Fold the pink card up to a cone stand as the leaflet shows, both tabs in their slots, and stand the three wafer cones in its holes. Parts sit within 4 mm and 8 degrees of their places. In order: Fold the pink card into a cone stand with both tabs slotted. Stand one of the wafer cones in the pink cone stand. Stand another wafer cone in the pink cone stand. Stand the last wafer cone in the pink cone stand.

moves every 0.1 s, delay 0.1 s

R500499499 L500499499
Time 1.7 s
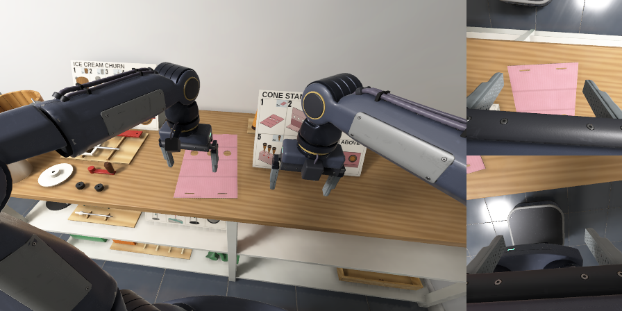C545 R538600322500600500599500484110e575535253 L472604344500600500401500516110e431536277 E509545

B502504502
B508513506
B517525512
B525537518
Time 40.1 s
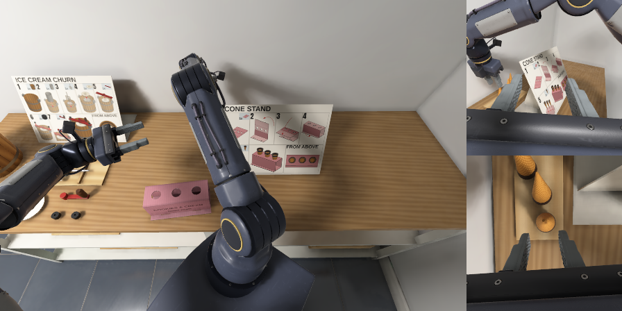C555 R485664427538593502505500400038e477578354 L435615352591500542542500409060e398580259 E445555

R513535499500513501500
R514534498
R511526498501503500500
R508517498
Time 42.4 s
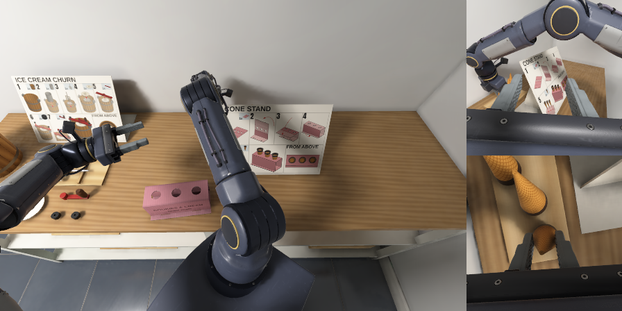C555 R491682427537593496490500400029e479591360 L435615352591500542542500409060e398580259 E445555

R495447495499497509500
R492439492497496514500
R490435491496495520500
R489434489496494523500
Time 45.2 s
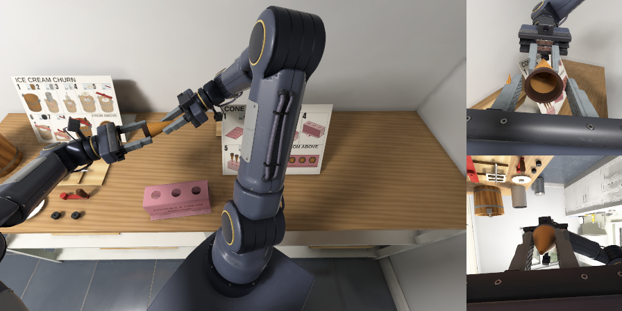C555 R446616357416538462541500409029e519540327 L438615353591500540540501409060e399580260 E445555

R499499498
hold
L500499498500500500497
L500499499500500500496
hold
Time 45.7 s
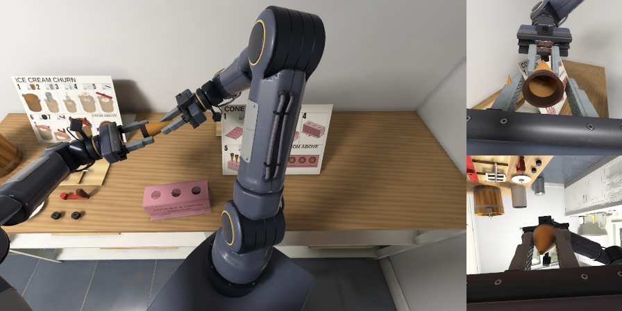C555 R446616357416538462541500409029e519540327 L439615354591500540540502409060e400580261 E445555

hold
L501499498500500500497
hold
L500499498500500500497
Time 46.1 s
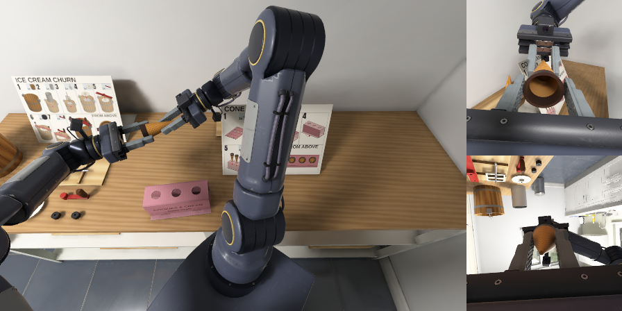C555 R446616357416538462541500409029e519540327 L439615354591500540540502409053e400580261 E445555

hold
L500499498500500500497
hold
hold
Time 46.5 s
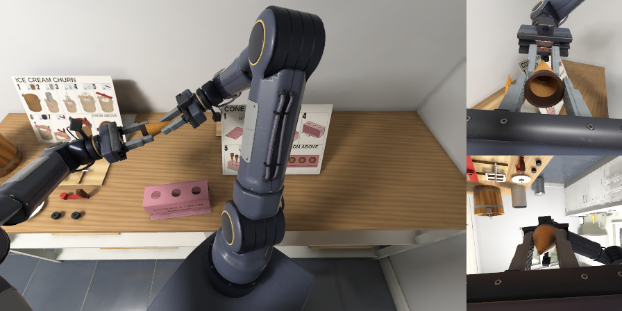C555 R446616357416538462542500409029e519540327 L439615354591500540540501409047e400580261 E445555

hold
R500499499500500500510
hold
hold
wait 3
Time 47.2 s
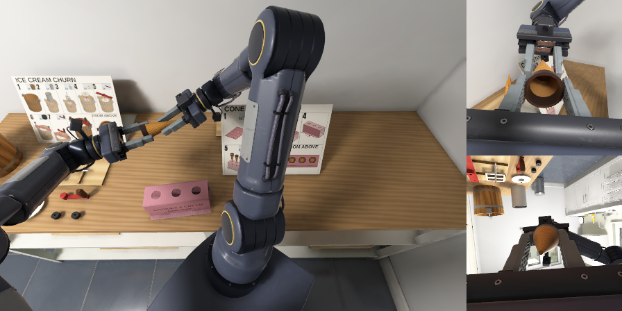C555 R445616357416538461542500409039e519540327 L439615354591500540540501409047e400580261 E445555

R508497501 L496500495500501503500
R520494507 L488503489499501507500
R531494519501501497500 L486506485496502514500
R536497533502502493500 L491511483493503521500
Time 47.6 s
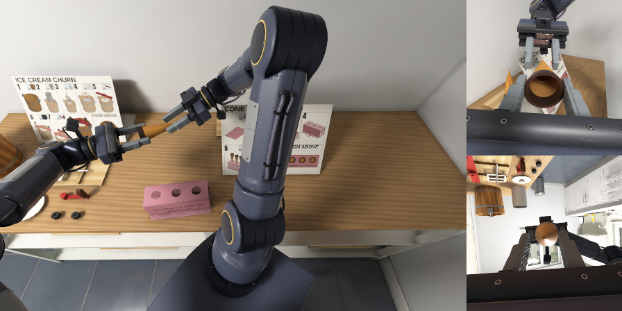C555 R451615359416538462541500409039e519540326 L436616351592507540539503408048e400578260 E445555

R528506545504503487500 L498512483492504526500
R514518554506503481500 L501514483492505529500
R501526558507504477500 L500513484492505529500
R496528559507505476500 L499513484491505529500
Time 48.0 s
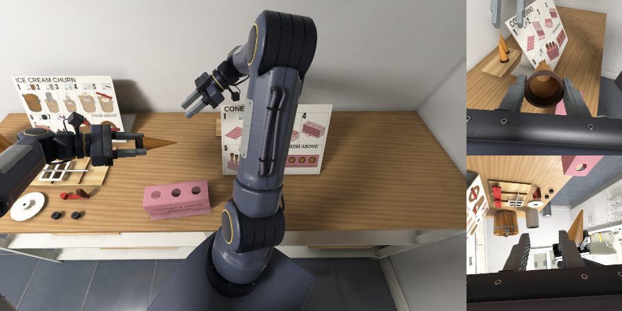C555 R460619379425557468538497407039e518543331 L434622345584544531532506405048e406567258 E445555

R496529560507505474500 L498513483491504529500
R498529560508505474500 L498512483491504529500
R508529556509506474500 L497512483492505529500
R525529547509506473500 L497511483492505529500
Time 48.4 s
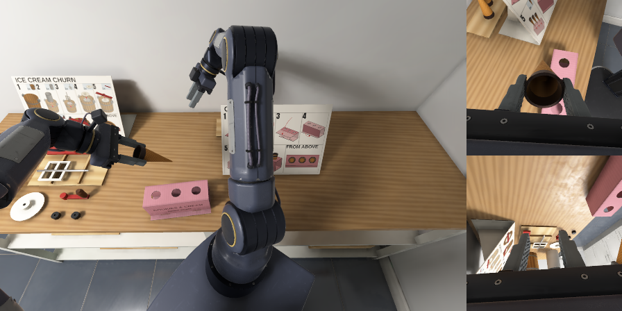C555 R460631404448583478530494405039e507552343 L433627339561577520524506403048e419556257 E445555

R542530539509506471500 L497510482491505530500
R552528529509506472500 L496509483491504529500
R559528525509506472500 L496510483492504528500
R561526524509505472500 L496511485493504525500
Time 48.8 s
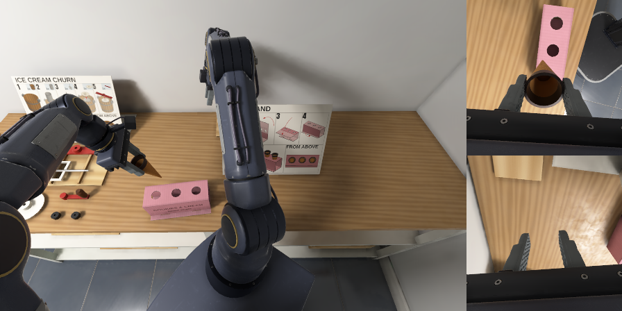C555 R478644419483598491519495402039e498560349 L431632332525597507516503401048e435550256 E445555

R557527522508505474500 L497512488494503520500
R550527519507504477500 L498515492496502513500
R537526512505503484500 L499513495498501506500
R521522506503501491500 L499506497
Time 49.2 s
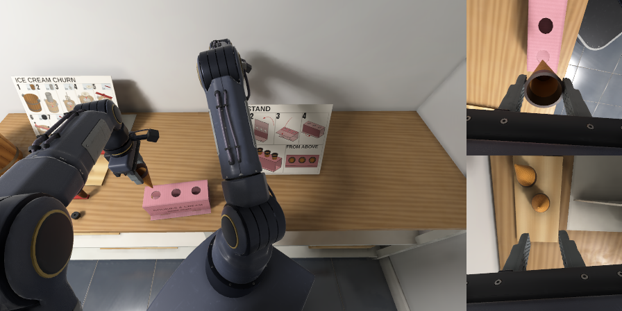C555 R500655428516599501512499401039e493567353 L430637329501600499512499401048e446549258 E445555

R510516501
R503507499 L501499498500500500500
hold
hold
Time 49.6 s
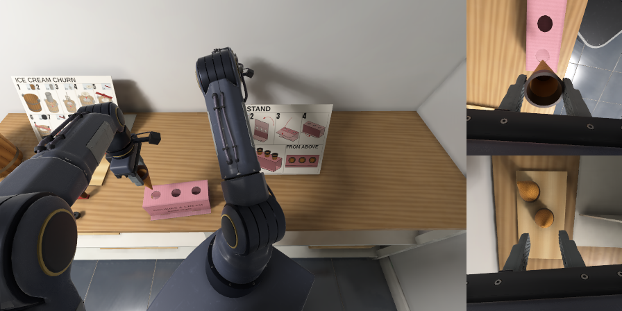C555 R504660429521598502511500401039e491571355 L430638328500600499511499401048e447549258 E445555

hold
hold
R502510499500494500500 L500516499499500500500e503508509
R505523499500488500500 L499533499
R507535499500485500500 L498549500
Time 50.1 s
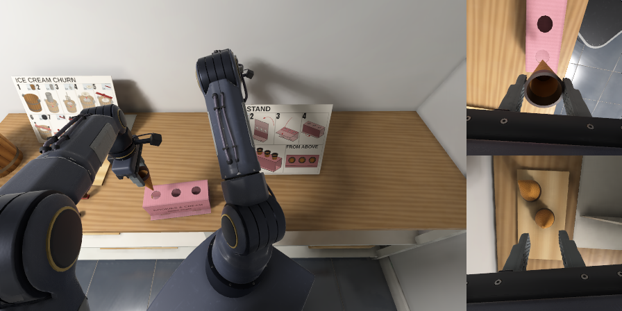C555 R504663429521598503517500401039e492571356 L430642329500600498511498401048e448550259 E445555

R507538500501487501500 L499551500500499500500
R507534501 L499548498
R506529500500497500500 L500540498500500500500
R505520501 L500529499
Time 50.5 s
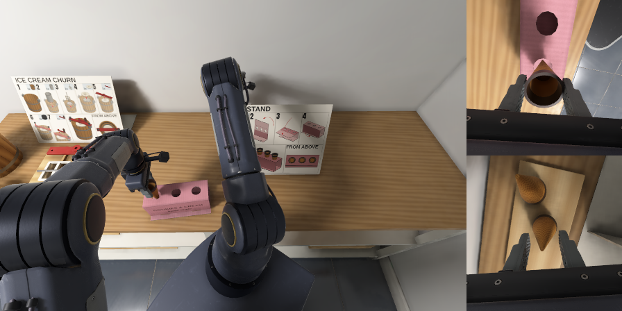C555 R507678430520598506531500405039e493577359 L429662329500600497512497401048e447558267 E445555

R503513499 L500519499
R502505499 L501509498
hold
L501500498500500500496
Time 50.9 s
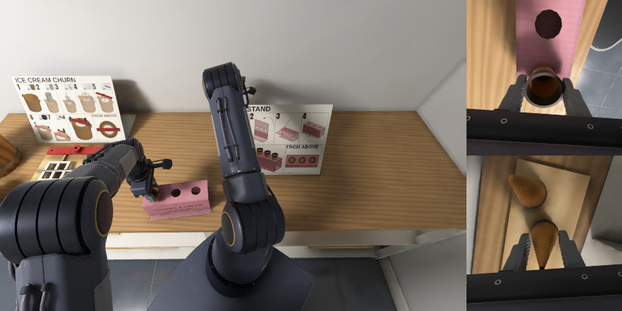C555 R508683430520598506531500405039e493581361 L429669329500600497512497401048e446563270 E445555

R500499499500500500497 L500500499500500500512
R500499499500500500496
hold
hold
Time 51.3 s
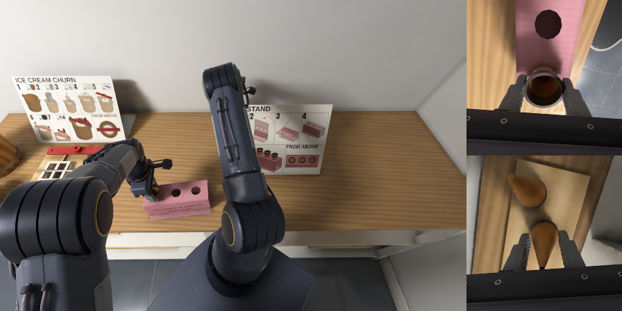C555 R508683430520598506531500405039e493581361 L429670329500600497512497401053e446563270 E445555

hold
R500498498501500500497
hold
R500498499500500500497
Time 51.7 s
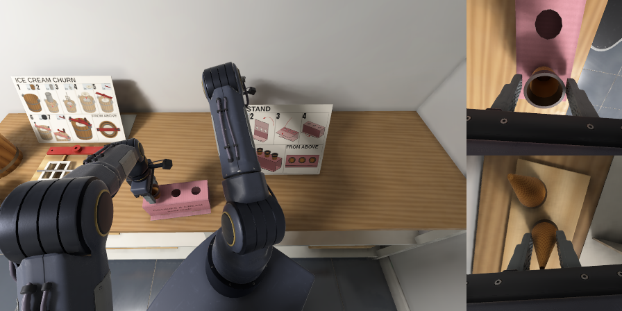C555 R508683430520598507531500405032e493581361 L429670329500600497512497401060e446563270 E445555

hold
hold
hold
hold
R500484498500500501496 L500487499
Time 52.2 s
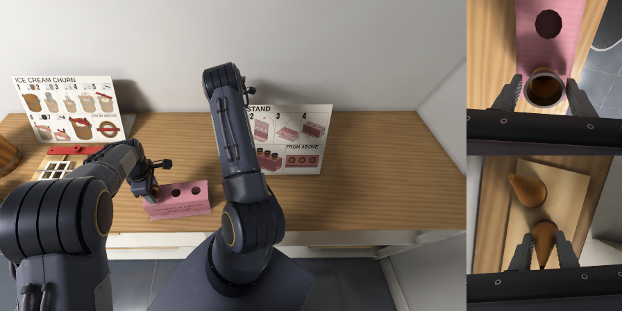C555 R508683430520598506531500405030e493581361 L429670329500600497512497401060e446563270 E445555

R498467497500499503509 L500473500501499498500
R495448495499498508500 L501460503503498491500
R491441491497497514500 L501458505504496484500
R488435490496495519500 L500463509505495478500
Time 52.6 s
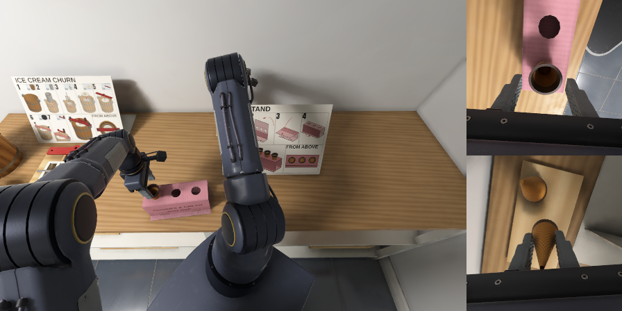C555 R506669429513599506533502406029e496573358 L429658330508600499514498401060e444559267 E445555

R485435489496494522500 L500472510506495475500
R483435488496494524500 L500477510506495474500
R481436484495494526500 L500476509507494474500
R476442476495493527500 L500476509507494474500
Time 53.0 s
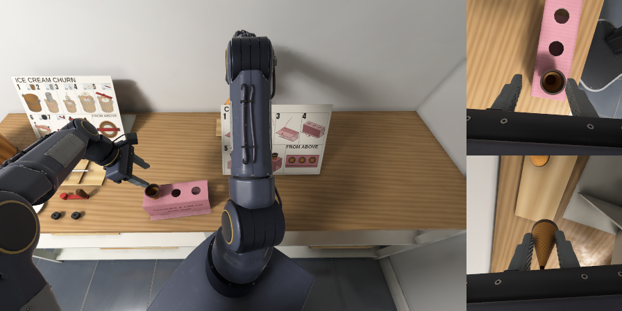C555 R500643425481598501539508408030e508560350 L429647334541591509521500402060e428558262 E445555

R471447467495492529500 L499475510507494474500
R464462457495492528500 L499476509506495475500
R460475449495493527500 L499475510506494474500
R458486444495493526500 L498474510507494474500
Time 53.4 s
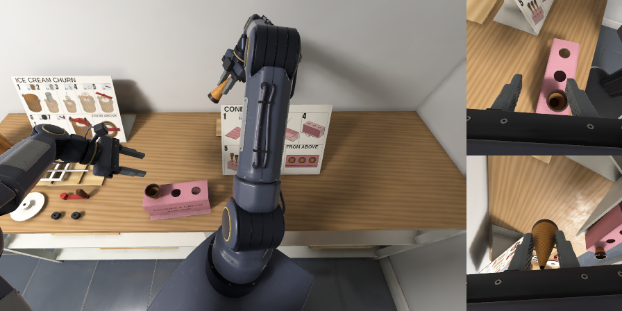C555 R487624411446584491544519412030e517552342 L429637339569569520529499404060e414563259 E445555

R459490442495493525500 L497474509507494474500
R459492442495493525500 L497473509507494474500
R459493442495494524500 L497473510506494474500
R460493442495494524500 L497473510507494474500
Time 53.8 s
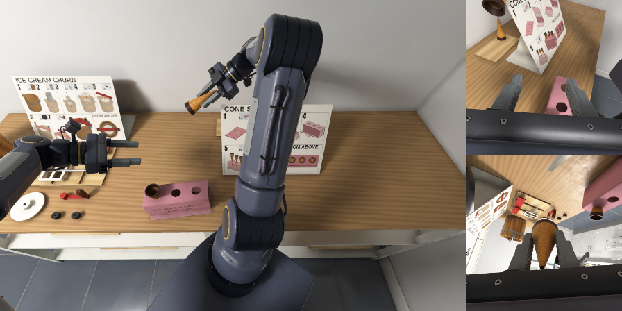C555 R470620389422560481543529415030e522545334 L428627344587538532536496407060e403571257 E445555

R461493444495493523500 L499475510507495475500
R464493447495494522500 L507478512506495478500
R469493453496495520500 L516483514504496483500
R477495463497496516500 L520489512502498490500
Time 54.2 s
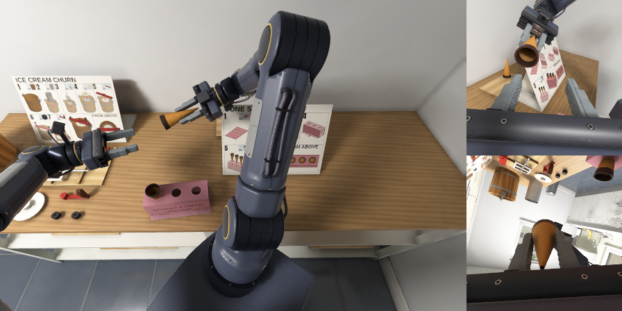C555 R454618367410532471540537416030e523543331 L429617349591505540541491409060e396579257 E445555

R485496475498497510500 L516495508
R492498486499498505500 L510499504
hold
L501499498
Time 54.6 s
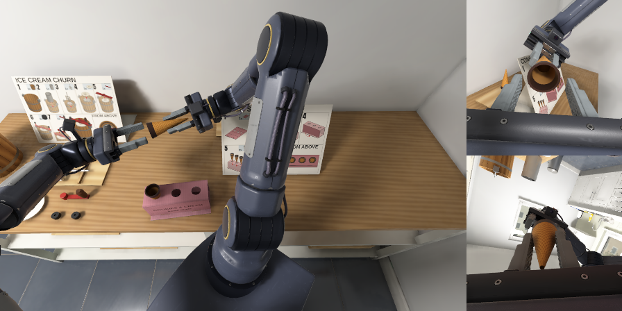C555 R448616359408519467538540417030e523544332 L435616352591500541541489409060e397581259 E445555

hold
hold
hold
R495499496 L505500501501500500500
R491499494500501501500 L510500502
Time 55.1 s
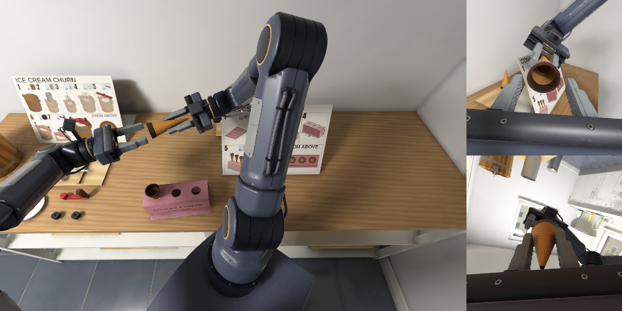C555 R448616359408519467538540417030e523544332 L435615352591500541541489409060e397581259 E445555

R490499493 L511500503502499501500
R493500494 L509499501
R496499496 L505499500
hold
